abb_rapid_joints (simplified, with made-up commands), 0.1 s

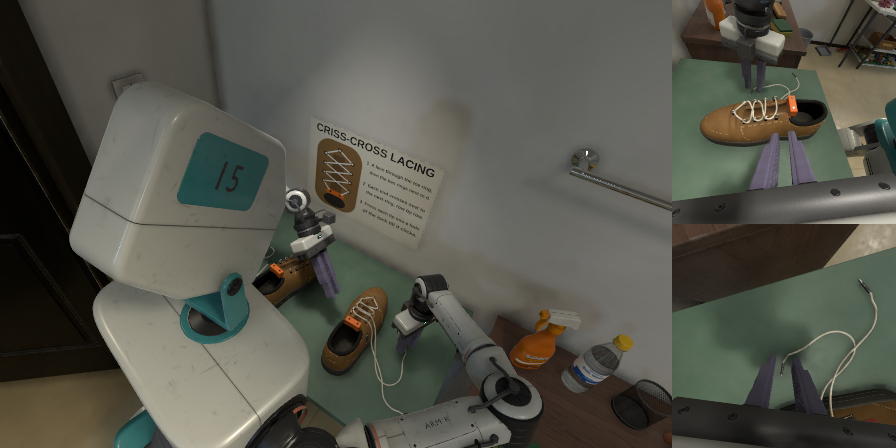R joints 95 33 -109 91 -86 74 -21, 493 -167 20, 0 0 -100, -98 22 0, 26. L joints 102 49 -109 111 -52 48 152, 402 42 137, -9 -67 -73, -94 -19 29, 15. Torso joints 300. Base. Camera -52 -315 924, 56 46 -68, 70 -71 9
T_ROB_R: MoveAbsJ [95.3,33.5,-109.4,91.4,-85.7,73.6,-20.8], v10, fine, tool0;
T_ROB_R: g_MoveTo 26.0;
T_ROB_L: MoveAbsJ [102.3,48.8,-108.6,111.1,-51.6,47.6,151.7], v10, fine, tool0;
T_ROB_L: g_MoveTo 14.8;
Set_torso [300.0];
Set_base [0.0,0.0,0.0];

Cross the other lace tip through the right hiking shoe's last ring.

T_ROB_R: MoveAbsJ [94.6,33.5,-109.7,91.8,-86.4,72.9,-20.2], v60, fine, tool0;
